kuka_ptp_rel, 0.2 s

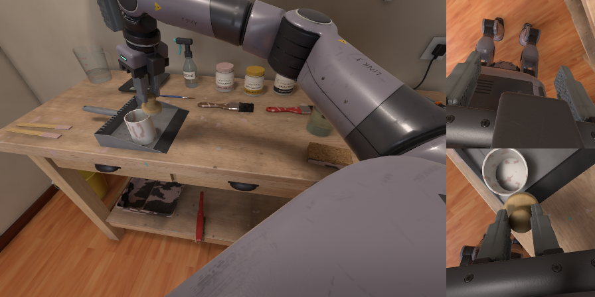R joints 103 22 -88 62 -89 87 22, 605 -160 171, 25 8 -96, 31 -95 0, 28. L joints 154 -7 -117 61 -20 101 -122, 340 -34 374, 0 0 -100, 0 -100 0, 94. Torso joints 349. Camera 126 -49 399, 59 -43 -68, -59 -81 0

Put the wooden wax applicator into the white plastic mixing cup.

R: PTP_REL {A1 -0.82, A2 -9.85, A3 -0.29, A4 -16.00, A5 -0.86, A6 -1.54, A7 -4.16}
R: GRIP(0.0)
